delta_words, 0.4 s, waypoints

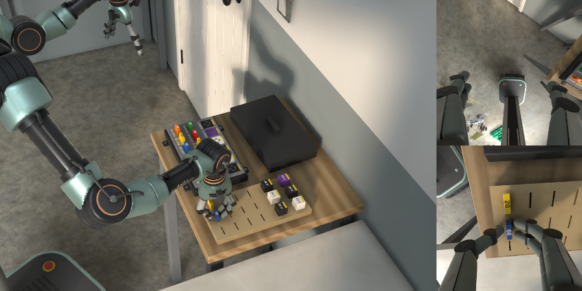R 5 1222 950, 5 100 2, 93 -5 37, 16, tips 0 -17 145, 12 16 146, -12 16 146. L -298 1048 1511, 0 100 0, 75 0 -66, 126, tips 0 75 145, 12 -74 147, -12 -74 147. Base. Camera 1243, 1 71 70, 100 -1 0

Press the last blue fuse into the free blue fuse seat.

R down 2 close 13t500508500i500494500m500493500 L tipaway 0 B500500500
